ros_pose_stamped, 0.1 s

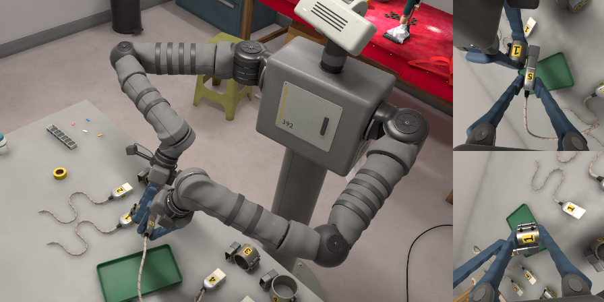R 513 -252 947, 52 -7 -85, -73 -56 -40, 38. L 548 -187 958, 16 -47 -87, -35 80 -49, 21. Camera 1060 340 1956, -62 -38 -69, -59 80 8
right_pose: {position: {x: 0.5126, y: -0.2515, z: 0.9472}, orientation: {x: -0.844, y: 0.461, z: -0.257, w: 0.098}}
right_gripper: {position: 0.0383}
left_pose: {position: {x: 0.5479, y: -0.1867, z: 0.9579}, orientation: {x: -0.194, y: 0.947, z: -0.253, w: 0.034}}
left_gripper: {position: 0.0205}

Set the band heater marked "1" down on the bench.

right_pose: {position: {x: 0.5063, y: -0.2560, z: 0.9393}, orientation: {x: -0.849, y: 0.460, z: -0.246, w: 0.080}}
right_gripper: {position: 0.0002}
left_pose: {position: {x: 0.5619, y: -0.1780, z: 0.9639}, orientation: {x: -0.200, y: 0.945, z: -0.254, w: 0.044}}
left_gripper: {position: 0.0004}
